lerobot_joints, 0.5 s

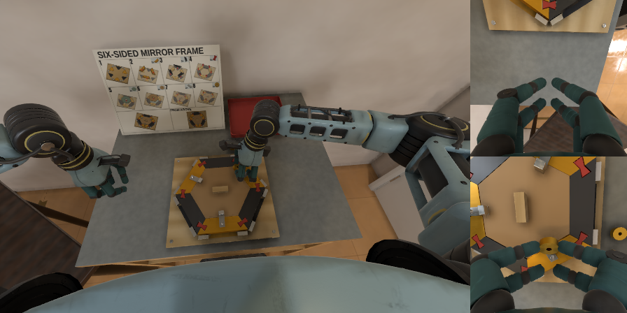R joints 71 38 -89 110 81 -73 73, 390 -49 65, -9 24 -97, 99 -3 -10, 20, tips 19 -17 109, 19 18 109, -19 14 107, -19 -13 107. L joints 117 84 -124 135 -93 83 -129, 339 291 140, 0 0 -100, -100 -1 0, 7, tips 19 12 131, 19 -11 131, -19 -12 131, -19 11 131. Torso joints 752. Base. Head -5 58. Camera 122 -5 587, 53 -5 -85, -9 -100 0
{"right_j1.pos": 70.6, "right_j2.pos": 38.0, "right_j3.pos": -88.7, "right_j4.pos": 109.8, "right_j5.pos": 81.3, "right_j6.pos": -73.5, "right_j7.pos": 72.9, "right_grip.pos": 17, "right_thumb_x.pos": 18.5, "right_thumb_y.pos": -17.3, "right_thumb_z.pos": 109.0, "right_index_x.pos": 18.6, "right_index_y.pos": 18.4, "right_index_z.pos": 109.4, "right_middle_x.pos": -18.6, "right_middle_y.pos": 13.5, "right_middle_z.pos": 107.3, "right_ring_x.pos": -18.6, "right_ring_y.pos": -13.5, "right_ring_z.pos": 107.2, "left_j1.pos": 117.2, "left_j2.pos": 84.2, "left_j3.pos": -124.2, "left_j4.pos": 135.4, "left_j5.pos": -93.3, "left_j6.pos": 82.8, "left_j7.pos": -128.6, "left_grip.pos": 6, "left_thumb_x.pos": 18.6, "left_thumb_y.pos": 11.9, "left_thumb_z.pos": 131.3, "left_index_x.pos": 18.6, "left_index_y.pos": -11.2, "left_index_z.pos": 130.8, "left_middle_x.pos": -18.6, "left_middle_y.pos": -11.6, "left_middle_z.pos": 130.8, "left_ring_x.pos": -18.6, "left_ring_y.pos": 11.2, "left_ring_z.pos": 130.9, "t1.pos": 751.8, "forward.pos": 0.0, "left.pos": 0.0, "turn_left.pos": 0.0, "pan.pos": -5.1, "tilt.pos": 58.0}

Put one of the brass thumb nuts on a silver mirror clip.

{"right_j1.pos": 74.1, "right_j2.pos": 35.9, "right_j3.pos": -98.2, "right_j4.pos": 126.3, "right_j5.pos": 64.0, "right_j6.pos": -67.6, "right_j7.pos": 32.8, "right_grip.pos": 4, "right_thumb_x.pos": 18.5, "right_thumb_y.pos": -14.9, "right_thumb_z.pos": 108.1, "right_index_x.pos": 18.6, "right_index_y.pos": 14.4, "right_index_z.pos": 106.9, "right_middle_x.pos": -18.6, "right_middle_y.pos": 14.0, "right_middle_z.pos": 107.7, "right_ring_x.pos": -18.6, "right_ring_y.pos": -13.9, "right_ring_z.pos": 107.5, "left_j1.pos": 117.3, "left_j2.pos": 84.1, "left_j3.pos": -124.1, "left_j4.pos": 135.4, "left_j5.pos": -93.1, "left_j6.pos": 83.0, "left_j7.pos": -128.6, "left_grip.pos": 7, "left_thumb_x.pos": 18.6, "left_thumb_y.pos": 11.9, "left_thumb_z.pos": 131.4, "left_index_x.pos": 18.6, "left_index_y.pos": -11.6, "left_index_z.pos": 130.9, "left_middle_x.pos": -18.6, "left_middle_y.pos": -11.9, "left_middle_z.pos": 131.0, "left_ring_x.pos": -18.6, "left_ring_y.pos": 11.6, "left_ring_z.pos": 131.1, "t1.pos": 750.8, "forward.pos": 0.0, "left.pos": 0.1, "turn_left.pos": 0.0, "pan.pos": -5.0, "tilt.pos": 58.0}
